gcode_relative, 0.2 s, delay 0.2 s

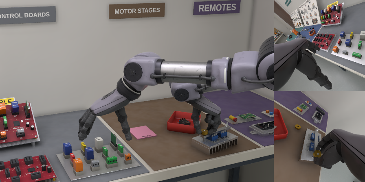R 363 -329 937, 1 0 -100, -89 -45 -1, 20, tips 14 29 124, 22 65 125, 5 63 125, -12 43 56, -28 40 51. L 622 -17 1036, 0 0 -100, -100 0 0, 96, tips 15 12 123, 26 -105 124, 5 -106 125, -16 -106 122, -40 -102 103. Base. Camera 385 926 1483, 16 -94 -32, -99 -17 2

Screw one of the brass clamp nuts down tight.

T1 G91 G1 X0.0 Y0.0 Z0.0 A0.0 B0.0 C0.0 S32.1
T1 M100 (thumb) -0.2 -6.1 0.1
T1 M100 (index) 1.0 5.5 0.1
T1 M100 (middle) 0.0 7.0 0.1
T1 M100 (ring) -0.1 -1.1 2.0
T1 M100 (little) -0.2 -1.1 2.0
